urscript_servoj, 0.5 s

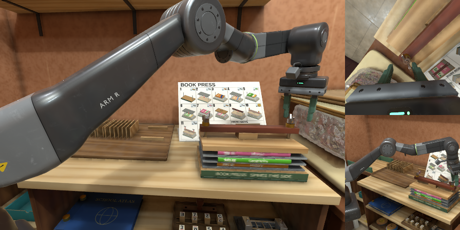R joints 25 68 13 1 92 -9, 735 -386 982, 12 -4 -99, 27 96 0, 52. Torso joints 412. Base. Camera 73 -326 1118, 83 51 -24, 52 -85 0
servoj([0.4410, 1.1878, 0.2242, 0.0194, 1.5990, -0.1614])
rq_move(135)
set_torso([0.412])
set_base([0.000, 0.000, 0.0000])

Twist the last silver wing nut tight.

servoj([0.4326, 1.1395, 0.3326, 0.0181, 1.5371, -0.1525])
set_base([0.000, 0.000, -0.0007])
